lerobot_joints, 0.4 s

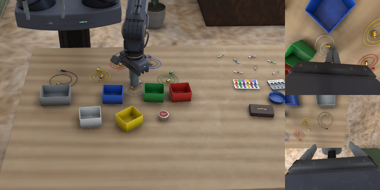R joints -23 28 7 92 -22 71 38, 441 -63 231, 0 0 -100, 0 -100 0, 110. L joints 8 56 6 73 -32 54 -43, 583 238 12, 0 0 -100, -85 -53 0, 2. Torso joints 505. Camera 1771 104 942, -76 11 -64, 12 99 2
{"right_j1.pos": -22.8, "right_j2.pos": 28.2, "right_j3.pos": 6.6, "right_j4.pos": 92.4, "right_j5.pos": -21.9, "right_j6.pos": 71.0, "right_j7.pos": 38.2, "right_grip.pos": 100, "left_j1.pos": 8.0, "left_j2.pos": 56.1, "left_j3.pos": 6.3, "left_j4.pos": 72.9, "left_j5.pos": -32.0, "left_j6.pos": 54.1, "left_j7.pos": -42.7, "left_grip.pos": 2, "t1.pos": 504.8}

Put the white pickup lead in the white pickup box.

{"right_j1.pos": -22.8, "right_j2.pos": 28.1, "right_j3.pos": 6.6, "right_j4.pos": 92.5, "right_j5.pos": -21.9, "right_j6.pos": 71.0, "right_j7.pos": 38.2, "right_grip.pos": 100, "left_j1.pos": 7.6, "left_j2.pos": 53.6, "left_j3.pos": 6.9, "left_j4.pos": 73.3, "left_j5.pos": -31.3, "left_j6.pos": 56.2, "left_j7.pos": -43.5, "left_grip.pos": 0, "t1.pos": 504.7}
